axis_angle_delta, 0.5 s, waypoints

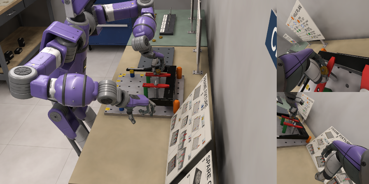R 392 -380 164, 14 10 -98, 80 57 17, 62, tips 15 8 124, 23 85 125, 6 85 126, -10 41 66. L 413 93 105, 0 0 -100, -61 -79 0, 26, tips 15 -26 125, 24 -67 126, 6 -66 125, -10 -41 66. Base. Camera 557 -1335 924, -15 82 -55, 99 14 -6

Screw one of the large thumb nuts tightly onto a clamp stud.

right position: 0.0 0.0 0.0; gripper: 6.2; thumb: 0.0 0.0 0.0; index: 0.0 0.0 0.0; middle: 0.0 0.0 0.0; ring: 0.0 0.0 -0.1
left position: 0.0 0.0 0.0; rotation: 0.00 0.00 -1.00 28.0; gripper: 0.7; thumb: 0.2 -2.6 -0.9; index: -0.2 1.3 -0.4; middle: 0.0 1.1 -0.5; ring: 0.0 0.0 -0.3
base: 0.0 0.0 0.0
